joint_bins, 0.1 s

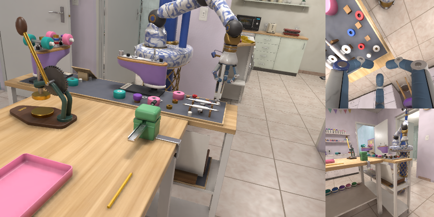R joints -77 59 -38 70 37 62 -84, 381 488 902, 0 1 -100, -50 86 1, 31, tips 0 -23 133, 20 12 132, -20 12 133. Torso joints 571. Base. Camera 1644 563 1246, -88 -26 -39, -32 94 10

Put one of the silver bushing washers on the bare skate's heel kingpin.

128 128 130 134 129 121 125 55 128 128 128 128 128 128 128 128 128 128 128 128 128
